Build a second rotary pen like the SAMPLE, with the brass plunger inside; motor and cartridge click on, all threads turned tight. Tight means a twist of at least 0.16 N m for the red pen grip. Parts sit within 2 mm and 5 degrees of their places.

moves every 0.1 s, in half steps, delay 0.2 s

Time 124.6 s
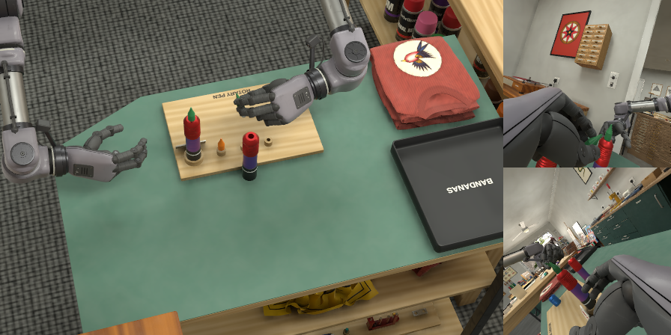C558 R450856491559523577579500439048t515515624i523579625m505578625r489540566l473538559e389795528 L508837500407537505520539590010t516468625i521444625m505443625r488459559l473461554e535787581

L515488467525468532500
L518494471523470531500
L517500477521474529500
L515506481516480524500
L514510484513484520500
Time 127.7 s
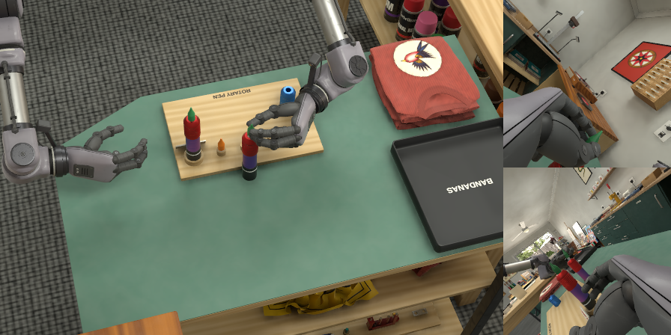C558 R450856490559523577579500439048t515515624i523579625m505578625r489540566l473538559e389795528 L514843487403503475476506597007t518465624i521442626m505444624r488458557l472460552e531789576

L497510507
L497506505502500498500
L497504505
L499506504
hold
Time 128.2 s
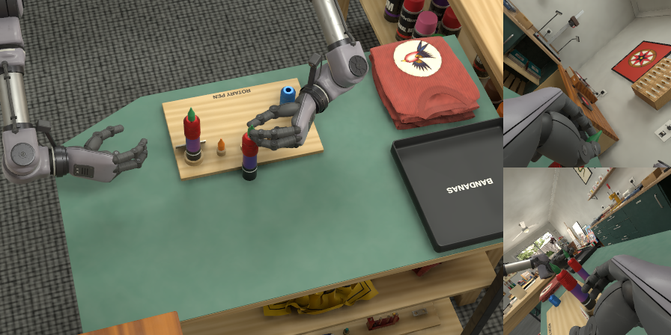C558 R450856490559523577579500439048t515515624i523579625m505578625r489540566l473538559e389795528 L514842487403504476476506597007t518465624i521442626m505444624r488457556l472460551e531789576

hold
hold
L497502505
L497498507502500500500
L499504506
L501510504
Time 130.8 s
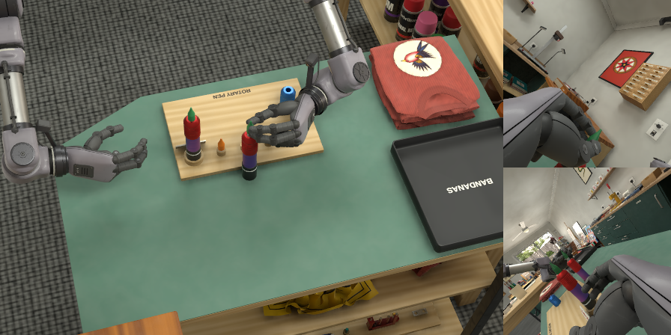C558 R450856491559523577579500439048t515515624i523579625m505578625r489540566l473538559e389795528 L513843489403504475476525594006t520463624i522440627m505444624r488457556l472460551e531790571

L497514507
L498510502502500500500
hold
L498502502
L500498500500500500500
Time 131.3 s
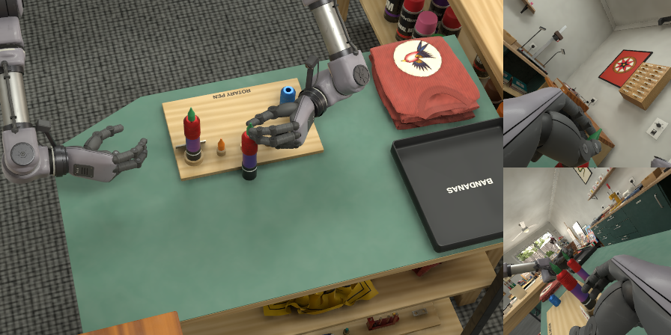C558 R450856490559523577579500439048t515515624i523579625m505578625r489540566l473538559e389795528 L513844489403503475476525594006t520463624i522440627m505444625r488457556l472460551e531790570

hold
hold
Lt499481492i499515494m500508496
Lt498482493
Li499515495
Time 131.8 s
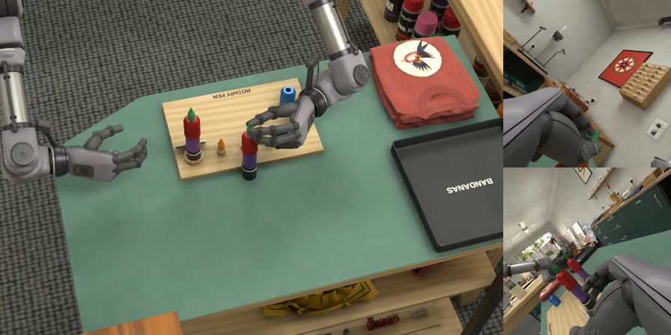C558 R450856491559523577579500439048t515515624i523579625m505578625r489540566l473538559e389795528 L513844489403503475476525594006t520463624i521441627m505444625r488457556l472460551e531790570

Lt499481493i499514495
hold
Lt499488496i499508497m500505498
L500500502t500498500i500501500m500501500
Lt500501500i500499500m500499500
hold
Lt500500499i500499499m500499499
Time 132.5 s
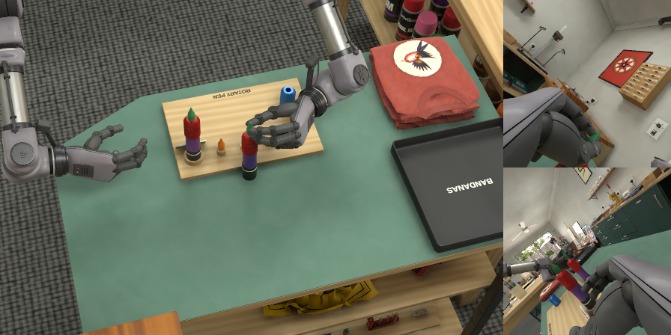C558 R450856491559523577579500439048t515515624i523579625m505578625r489540566l473538559e389795528 L513844489403503475476525594009t519466625i522440627m505443625r488457556l472460551e531790570

Lt500501500m500499500
Lt500504500i500496500m500496500
Lt498508500i501492500m500491500r500502504l500501503
L506496501t497510500i501491499m500489500r500503506l500501504
L519490505t497507500r500503507l500501504
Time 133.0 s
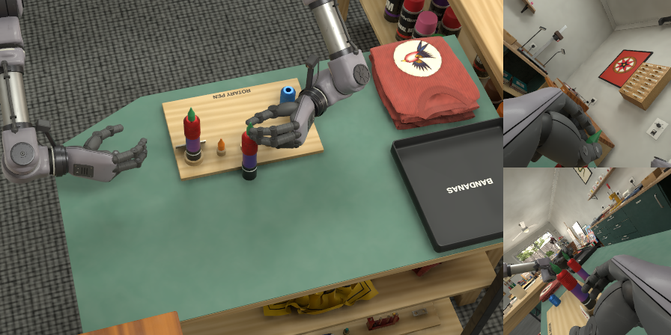C558 R450856491559523577579500439048t515515624i523579625m505578625r489540566l473538559e389795528 L513844489403503475476525594015t519469624i522437626m505440625r488457556l472460551e531790570

L531484507t497503500r500501506l500501504
L534482509501502496500t498501500i500499500r500500504l500501504
L527482506503506491500t499497500i500503500m500502500r500500503l500501504
L510488502505512483500t500493499i500501500m500501500r500500501l500501502
L497494494508516472500t500499500m500500501r500500501
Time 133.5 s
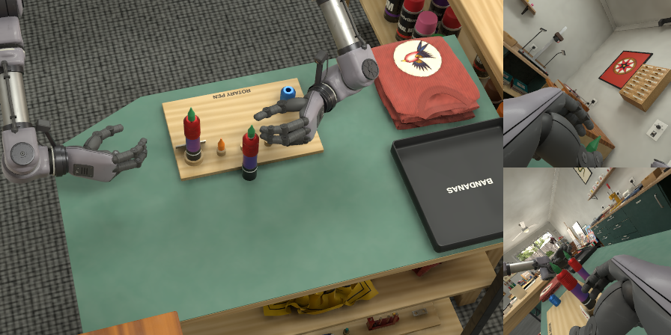C558 R450856491559523577579500439048t515515624i523579625m505578625r489540566l473538559e389795528 L520840491403506476478524594032t515477624i523429625m505430625r489460565l473462558e536788574

L490496489508520460500t500499500
L490492487509520452500t500491498i500505499m500505499r500500499l500500499
L492484487507520444500t500501500i500500501m500501499r500499500l500500501
L494478491507520442500t500499500i500500501m500502499r500499500l500500501
L497474494508516446500t500505501i500499500m500499500r500500501
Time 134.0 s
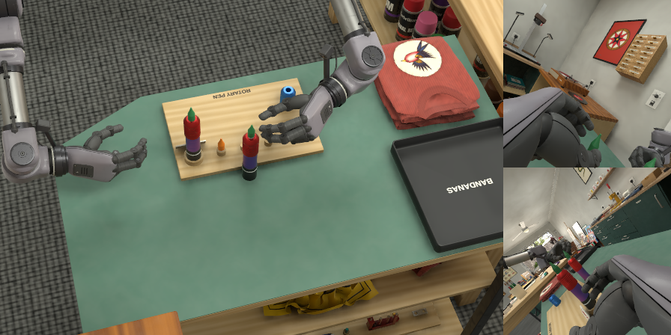C558 R450856491559523577579500439048t515515624i523579625m505578625r489540566l473538559e389795528 L519839489408537493501521598021t515469623i522433625m505433625r489460566l473463559e539785580

L491472497504512449500m500500501
L478474499498510450500i500501500
L467478497494508450500
L463480494490506451500
L465482493489502453500
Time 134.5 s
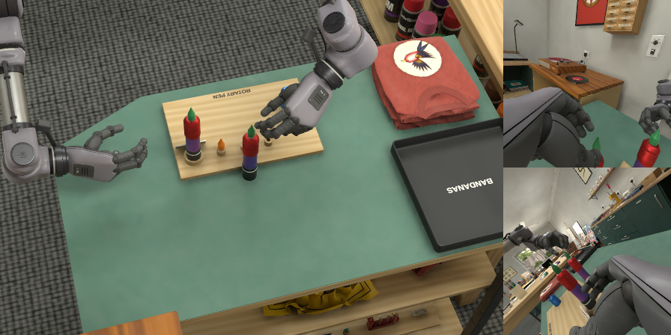C558 R450856491559523577579500439048t515515624i523579625m505578625r489540566l473538559e389795528 L516834489436576504521513597025t515473624i522432625m505433625r489460566l473463560e532787587

L473482496490498459500
L486484500494494464500
L496488503497494470500
L500498502499492478500
L503512504498494484500
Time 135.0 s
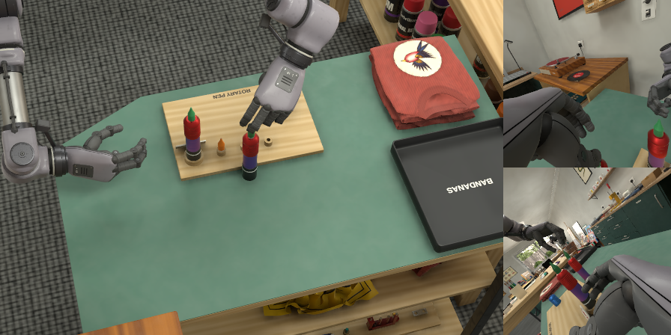C558 R450856491559523577579500439048t515515624i523579625m505578625r489540566l473538559e389795528 L511830488468595497524511596025t515473624i522432626m505433625r489460566l473463560e507792588

L501518504498496490500
hold
hold
hold
hold
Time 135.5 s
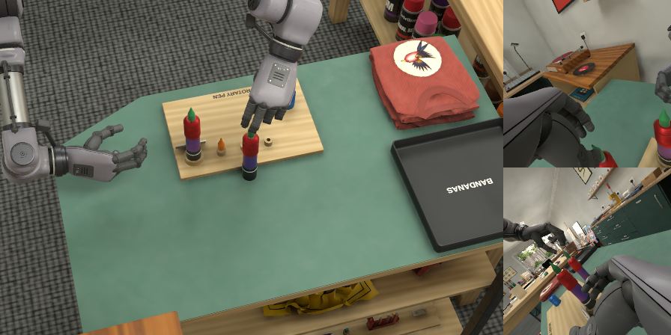C558 R450856491559523577579500439048t515515624i523579625m505578625r489540566l473538559e389795528 L512832488477597495522510597025t515473624i522432626m505433625r489460566l473463560e500792589

L501516496
L503530493t500499500i500503500m500502500
L501536494t500496500i499506500m500505500
L500532498i499506500m500505500
L500520500t500496500i499506500m500506500
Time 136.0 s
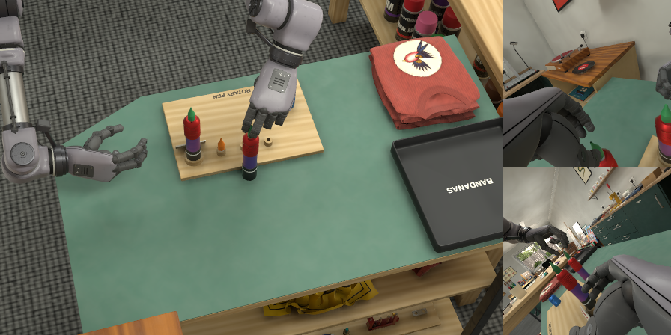C558 R450856491559523577579500439048t515515624i523579625m505578625r489540566l473538559e389795528 L512837487477597495522510597022t515472624i522435626m505435626r489460566l473463560e500792588

L500508500t500496500i499506499m500506499
L500502500i499507499m500506499
Lt500496500i499506500m500505500
Lt500496500m500504500
Lt500496500i500499500m500504500
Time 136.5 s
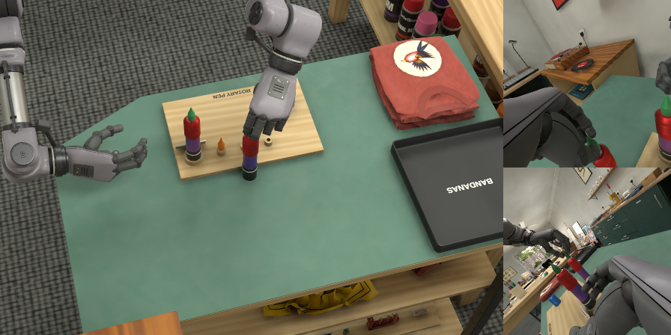C558 R450856491559523577579500439048t515515624i523579625m505578625r489540566l473538559e389795528 L512840487477597495522510597007t515466624i521444625m505444625r489460566l473463560e500792587

Lt500499500i500501499
L500502500t501487496i499509497m500505497r500500498l500500498
L500506502t502477491i499514495m500510494r500500497l500500497
L499512504502500500500t502475490i499514495m500511494
L497520509t503473488i499514494m500513493r500500497l500500497
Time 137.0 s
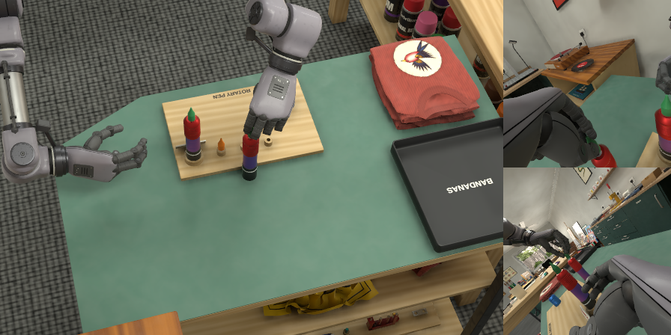C558 R450856491559523577579500439048t515515624i523579625m505578625r489540566l473538559e389795528 L512840487477597495522510597003t515464624i521447625m505445625r489460565l473463558e500792587

L496528511t504471486i499516493m500515491r500500497
L494536515504502499500t504469484i499518491m500517490l500500498
L495544519r500500497l500500498
L493548519506500501500m500517491l500500498
L493550521508500501500r500499497l500499498
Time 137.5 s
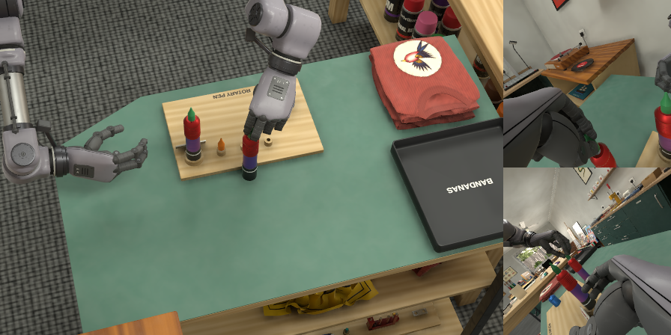C558 R450856490559523577579500439048t515515624i523579625m505578625r489540566l473538559e389795528 L512841487478597494522511597002t515462623i521446625m505444625r489460561l473463555e500792588

L493546519
L491548520
Lr500499498l500499498
L493546519
L497502505500500500500
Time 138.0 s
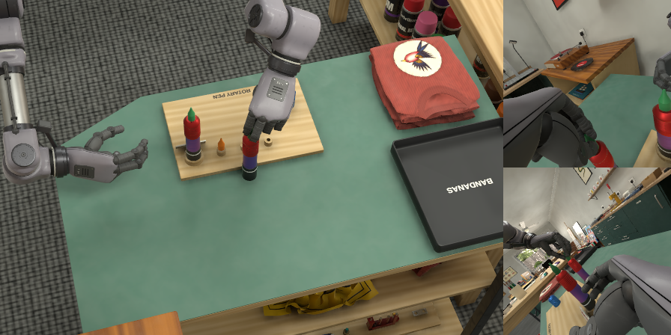C558 R450856490559523577579500439048t515515624i523579625m505578625r489540566l473538559e389795528 L512842488477597494521511597002t515462623i521446625m505444625r488459557l473461553e499792589

hold
hold
L500506500
hold
L498504502
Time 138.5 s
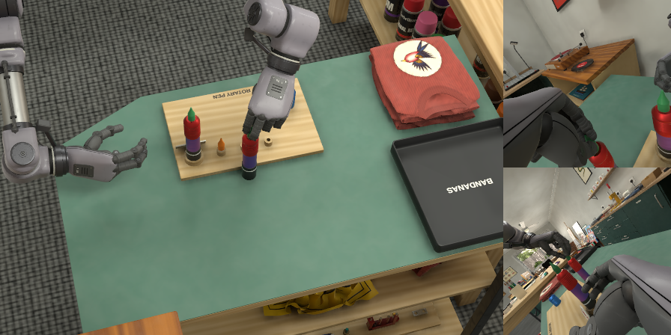C558 R450856490559523577579500439048t515515624i523579625m505578625r489540566l473538559e389795528 L511842488478597493521511597002t514462623i521447625m505444626r488458556l472461551e499792589

R500502500 L498502502
hold
hold
hold
hold
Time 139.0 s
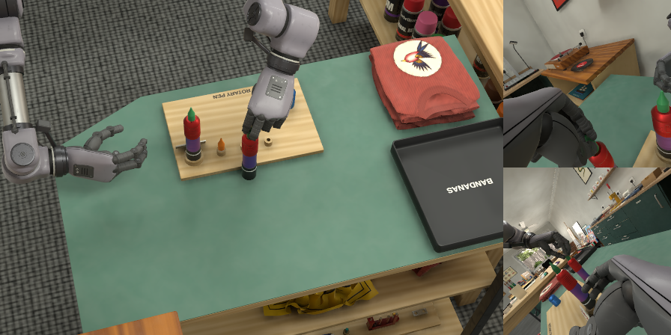C558 R450856490559523577579500439048t515515624i523579625m505578625r489540566l473538559e389795528 L511842488478597494521511597002t514462623i521447625m505444626r488458556l472461551e499792589

hold
Lt506469485i499517493m500518490r500499499l500499500
hold
L502502500
L504506499502500500500
L504508499
L502508500502502500500
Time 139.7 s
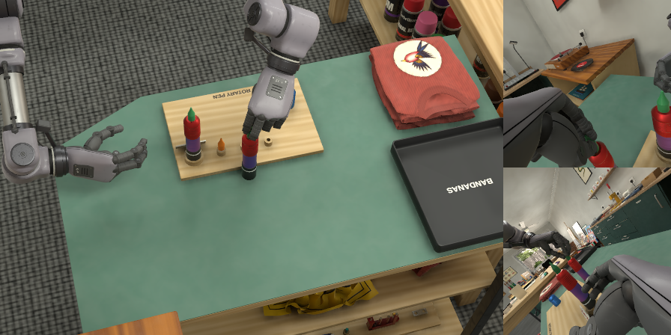C558 R450856491559523577579500439048t515515624i523579625m505578625r489540566l473538559e389795528 L512842488478597494521511597001t514462623i521447626m505444626r488457555l472460551e499792588

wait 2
Lt506471486m500517490
L499506504t503485495i499508497m500509496
Lt499500500i500499500m500500501
Lt500501500m500499500
L500506502502500500500
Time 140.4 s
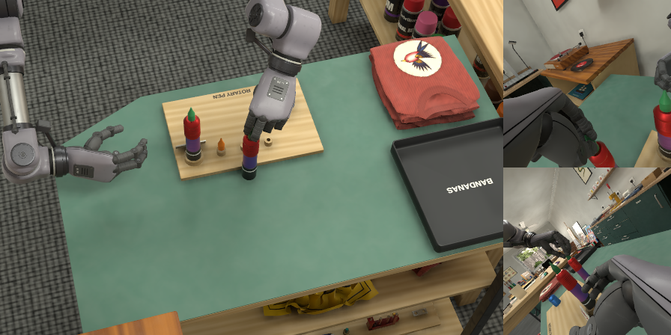C558 R450856490559523577579500439048t515515624i523579625m505578625r489540566l473538559e389795528 L512842488478597494522511597002t514463623i521447626m505444626r488457555l472460551e500792588

Li500499500m500498500
Lt500500499m500498500
Lt500505500i501494500m500493500r500501501l500500501
L500500502t500510500i501487499m500490499r500501505l500501504
L500484500t501515501i502483498m500487499r500503506l501502505
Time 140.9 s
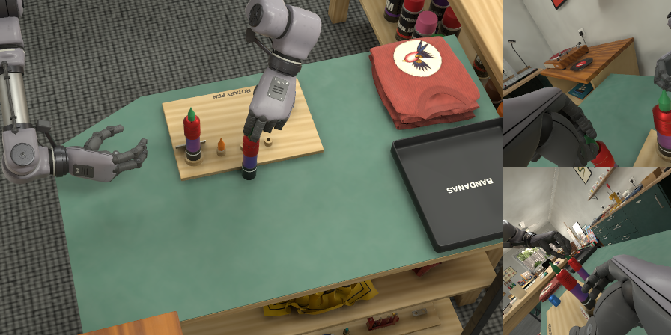C558 R450856491559523577579500439048t515515624i523579625m505578625r489540566l473538559e389795528 L512842488478597495522510597008t514465623i521443626m505440626r488457555l472460551e500792588

L500464500t501510501i501488500m500492500r500502507l501502506
L504450501t501504501i500496501m500497500r500501505
L509444505r500500504l500500503
L524440508500498502500t500498500i500502500r500500503
L536436511t500499500l500500501
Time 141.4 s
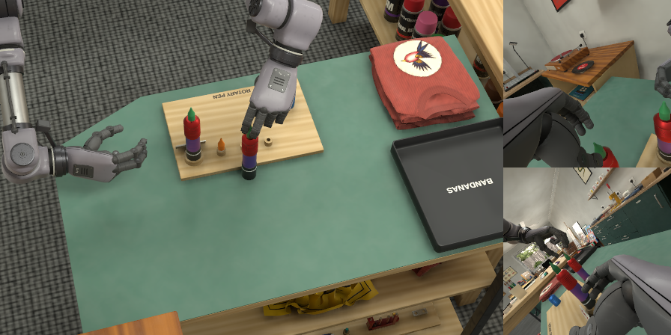C558 R450856491559523577579500439048t515515624i523579625m505578625r489540566l473538559e389795528 L513833489478597495522510597034t515478624i523429626m505429625r489460564l473462558e502792589

L540436510
L533442507
L523454504
L517466503500502500500
L509482503
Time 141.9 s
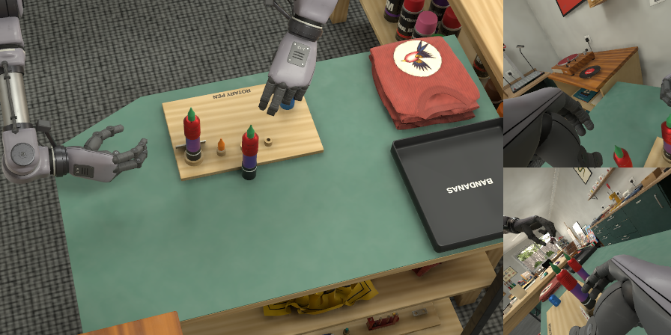C558 R450856491559523577579500439048t515515624i523579625m505578625r489540566l473538559e389795528 L521818491477597495521510597032t515477624i523430625m505429625r489460566l473462559e523787594

hold
hold
hold
hold
hold
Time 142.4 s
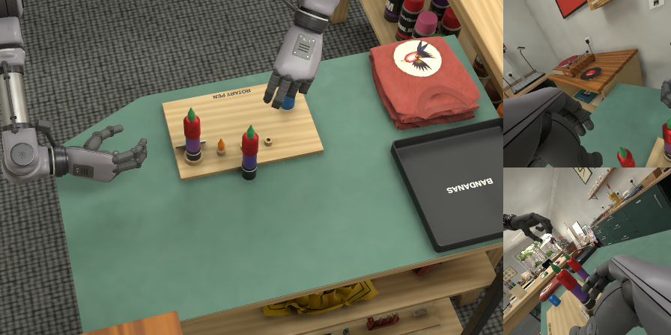C558 R450856491559523577579500439048t515515624i523579625m505578625r489540566l473538559e389795528 L522815491477597495522510597032t515477624i523430625m505429625r489460566l473462559e527786595

hold
hold
hold
hold
hold
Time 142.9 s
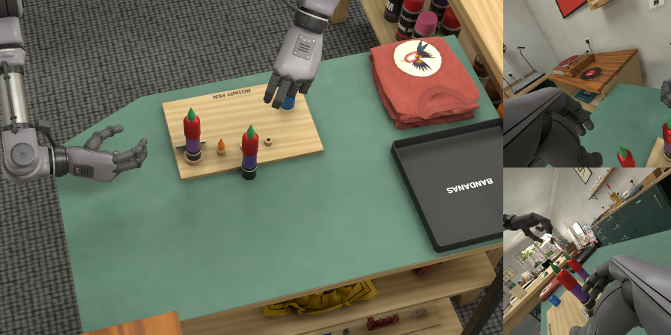C558 R450856491559523577579500439048t515515624i523579625m505578625r489540566l473538559e389795528 L522815491477597495522510597032t515477624i523430625m505429625r489460566l473462559e527786595

hold
hold
hold
hold
hold
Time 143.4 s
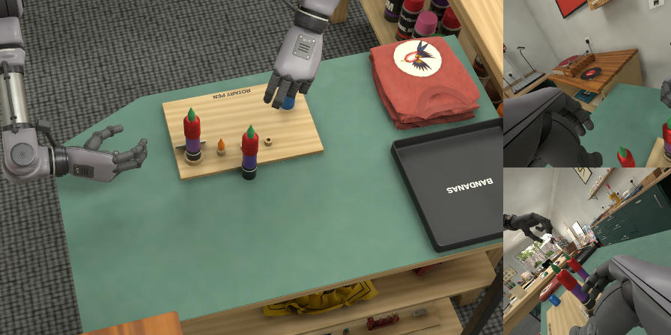C558 R450856491559523577579500439048t515515624i523579625m505578625r489540566l473538559e389795528 L522815491477597495522510597032t515477624i523430625m505429625r489460566l473462559e527786595

done
